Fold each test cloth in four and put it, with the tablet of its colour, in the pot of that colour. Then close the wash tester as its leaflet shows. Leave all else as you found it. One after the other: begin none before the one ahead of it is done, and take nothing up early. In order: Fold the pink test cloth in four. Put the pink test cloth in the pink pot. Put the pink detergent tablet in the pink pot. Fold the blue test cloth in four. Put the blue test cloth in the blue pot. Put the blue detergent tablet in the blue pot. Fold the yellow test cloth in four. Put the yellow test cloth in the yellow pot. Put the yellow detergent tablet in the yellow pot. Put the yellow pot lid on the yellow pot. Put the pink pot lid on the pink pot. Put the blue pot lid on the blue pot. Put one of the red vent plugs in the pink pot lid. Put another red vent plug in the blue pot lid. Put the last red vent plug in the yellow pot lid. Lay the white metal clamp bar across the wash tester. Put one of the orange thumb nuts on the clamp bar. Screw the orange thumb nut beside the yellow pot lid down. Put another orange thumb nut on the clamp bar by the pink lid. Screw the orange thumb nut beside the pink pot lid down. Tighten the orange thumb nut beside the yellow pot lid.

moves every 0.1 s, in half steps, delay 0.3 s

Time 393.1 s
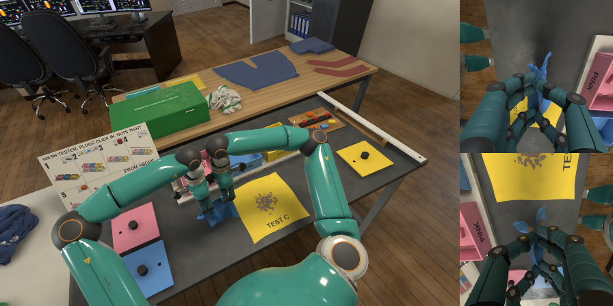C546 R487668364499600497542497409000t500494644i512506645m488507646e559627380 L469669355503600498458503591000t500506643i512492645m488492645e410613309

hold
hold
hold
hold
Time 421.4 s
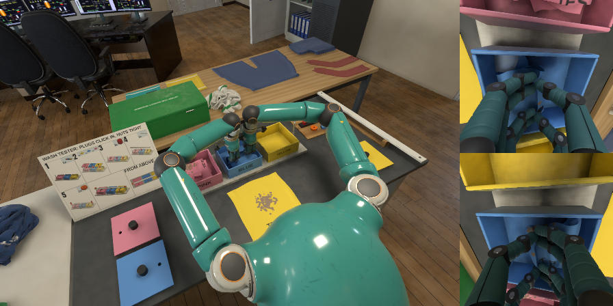C546 R508690442489597519541522412000t500494644i512506645m488507646e589640429 L491691434492597521459477588000t500506643i512492645m488493645e450626364

R493516518506500502500 L491516518506500502500
R491514518506500502500 L491514518506500502500
R491514518506500502500 L491514518508498502500
R493512518506500502500 L491512518508498504500
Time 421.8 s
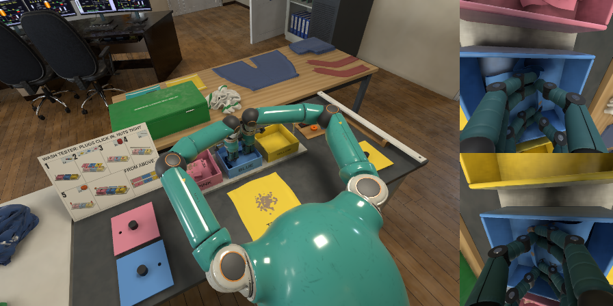C546 R507693446487596524540528413000t500494644i512506645m488507646e589642429 L489694438490596526459473587000t500506643i512492645m488493645e450628364

R493512518506500502500 L493512518
R493512518506500502500 L493510518504500502500
R493512514e496500500 L491510514
R496506510 L494506510
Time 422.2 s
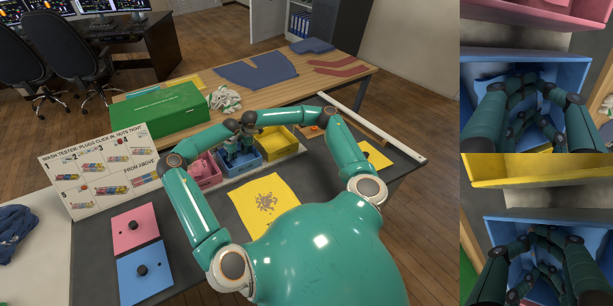C546 R505696450485595528540532414000t500494644i512506645m488507646e588644429 L487696442487594530459467585000t500506643i512492645m488493645e450630366

R498502506 L496504506
R500504504
hold
hold
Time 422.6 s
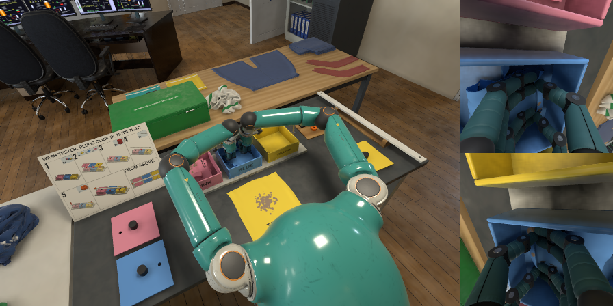C546 R503697453484594530540534415000t500494644i512506645m488507646e587644429 L486698445487594531459466585000t500506643i512492645m488493645e451631366

R500498500 L500496500i500504499
R500492500 L500492500
R502484498 L502482498
R502474496498502500500 L502474496498500498500
